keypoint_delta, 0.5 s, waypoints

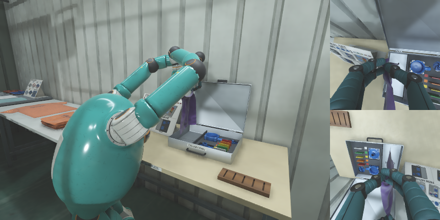R 103 162 1019, 21 97 11, -89 14 43, 0, tips 0 -6 146, 12 0 145, -12 7 147. L 202 158 1222, -2 88 48, 86 26 -43, 0, tips 0 6 143, 12 -7 145, -12 -7 145. Base. Camera 511, 0 25 97, 100 -1 0

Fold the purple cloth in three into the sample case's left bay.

R498500538503500494506500498t500510495i500497498m500492497 L521500529517501497513499506t500498499i500502499m500503499 B500500500
